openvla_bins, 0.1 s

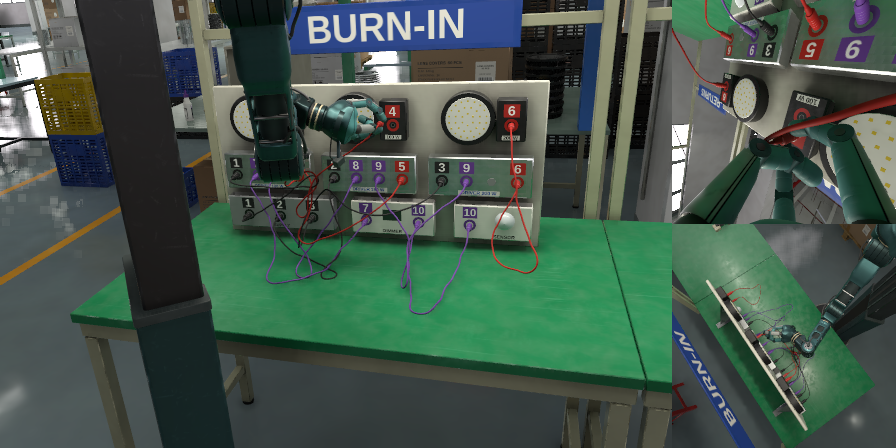R 108 -235 1415, 85 -2 52, -45 -53 72, 22, tips 0 30 106, 13 7 148, -11 7 149. Base. Camera 676, -7 -92 -39

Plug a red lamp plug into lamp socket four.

128 128 128 128 128 128 12 128 128 128 128 128 128 128 128 128 128 128 128
